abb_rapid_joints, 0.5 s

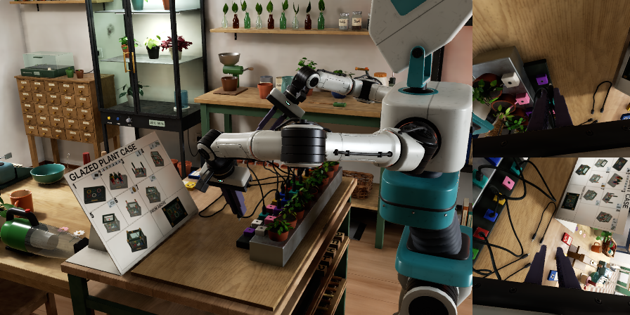R joints 85 43 -71 108 72 -70 -48, 572 -92 222, 54 38 -75, 73 24 64, 21. L joints 112 55 -123 88 -48 66 106, 492 241 118, -3 -48 -88, 100 -6 0, 11. Torso joints 403. Base. Camera -57 1386 721, 41 -85 -33, -90 -43 -3
T_ROB_R: MoveAbsJ [85.0,43.3,-70.7,107.5,71.8,-69.8,-47.6], vmax, fine, tool0;
T_ROB_R: g_MoveTo 21.5;
T_ROB_L: MoveAbsJ [112.5,54.8,-123.0,88.2,-48.2,66.5,105.5], vmax, fine, tool0;
T_ROB_L: g_MoveTo 11.4;
Set_torso [403.1];
Set_base [0.0,0.0,0.0];

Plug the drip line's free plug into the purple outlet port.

T_ROB_R: MoveAbsJ [86.1,33.6,-70.7,82.1,76.9,-81.0,-27.6], vmax, fine, tool0;
T_ROB_L: MoveAbsJ [111.8,56.3,-124.3,95.3,-51.1,61.0,109.4], vmax, fine, tool0;
T_ROB_L: g_MoveTo 0.0;
